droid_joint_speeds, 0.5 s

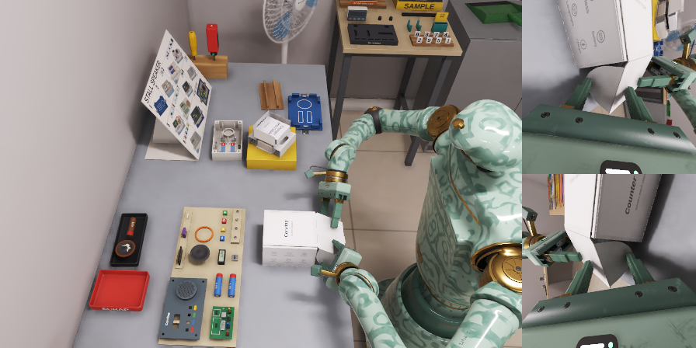R joints 49 48 -48 127 -120 64 -157, 434 -60 61, 16 79 -59, 38 -60 -70, 61. L joints 97 54 -106 128 -111 24 -130, 435 48 59, 18 -79 -58, -41 -60 69, 62. Torso joints 231. Base. Camera 619 700 1126, 1 -66 -75, -100 -3 1

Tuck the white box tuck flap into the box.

[-0.06, 0.02, -0.01, 0.03, -0.09, -0.11, -0.03, 0.45, -0.10, 0.02, 0.06, 0.02, -0.33, -0.01, 0.14, 0.44, 0.000, 0.000, 0.000, 0.000]
